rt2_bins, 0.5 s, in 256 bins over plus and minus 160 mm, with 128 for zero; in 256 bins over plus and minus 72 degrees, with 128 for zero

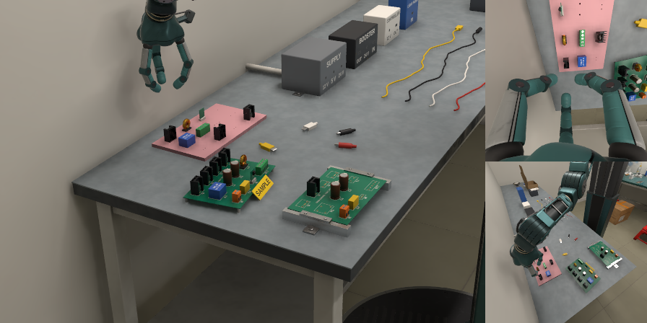R 617 101 147, 0 0 -100, -63 78 0, 34, tips 0 -25 152, 22 13 153, -22 13 152. Base. Camera -13 1522 763, 27 -84 -47, -96 -29 -4

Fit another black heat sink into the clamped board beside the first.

0 128 128 96 128 128 128 197 128 128 128 128 128 128 128 128 128 128 128 128
